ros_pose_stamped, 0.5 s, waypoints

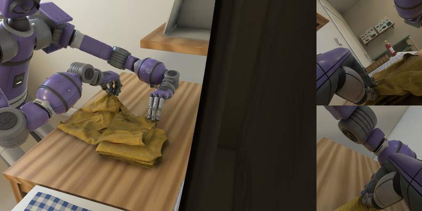R 406 139 97, 1 35 -94, 23 91 34, 0, tips 15 39 125, 22 49 125, 5 48 126, -12 47 122. L 621 69 67, 4 -68 -73, -5 73 -68, 0, tips 15 -37 125, 22 -52 126, 4 -51 127, -13 -47 121. Base. Camera 955 -708 592, -32 81 -49, 92 38 3
right_pose: {position: {x: 0.4056, y: 0.1389, z: 0.0969}, orientation: {x: -0.117, y: -0.977, z: -0.176, w: 0.017}}
right_gripper: {position: 0.0000}
right_thumb: {thumb_x: 0.0150, thumb_y: 0.0393, thumb_z: 0.1248}
right_index: {index_x: 0.0218, index_y: 0.0490, index_z: 0.1253}
right_middle: {middle_x: 0.0054, middle_y: 0.0483, middle_z: 0.1261}
right_ring: {ring_x: -0.0122, ring_y: 0.0473, ring_z: 0.1215}
left_pose: {position: {x: 0.6207, y: 0.0686, z: 0.0670}, orientation: {x: -0.030, y: 0.930, z: -0.365, w: 0.011}}
left_gripper: {position: 0.0000}
left_thumb: {thumb_x: 0.0148, thumb_y: -0.0370, thumb_z: 0.1254}
left_index: {index_x: 0.0220, index_y: -0.0515, index_z: 0.1260}
left_middle: {middle_x: 0.0036, middle_y: -0.0508, middle_z: 0.1269}
left_ring: {ring_x: -0.0126, ring_y: -0.0467, ring_z: 0.1214}
base: {forward: 0.0000, left: 0.0000, turn_left: 0.000}

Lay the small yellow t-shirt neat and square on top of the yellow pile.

right_pose: {position: {x: 0.4058, y: 0.1388, z: 0.0970}, orientation: {x: -0.117, y: -0.977, z: -0.176, w: 0.017}}
right_thumb: {thumb_x: 0.0201, thumb_y: 0.0783, thumb_z: 0.1038}
right_index: {index_x: 0.0178, index_y: 0.0266, index_z: 0.1137}
right_middle: {middle_x: 0.0049, middle_y: 0.0351, middle_z: 0.1185}
right_ring: {ring_x: -0.0122, ring_y: 0.0477, ring_z: 0.1215}
left_pose: {position: {x: 0.6209, y: 0.0687, z: 0.0672}, orientation: {x: -0.035, y: 0.932, z: -0.360, w: 0.012}}
left_thumb: {thumb_x: 0.0204, thumb_y: -0.0787, thumb_z: 0.1028}
left_index: {index_x: 0.0177, index_y: -0.0258, index_z: 0.1131}
left_middle: {middle_x: 0.0052, middle_y: -0.0361, middle_z: 0.1186}
left_ring: {ring_x: -0.0125, ring_y: -0.0468, ring_z: 0.1211}
base: {forward: -0.0010, left: 0.0114, turn_left: 0.000}
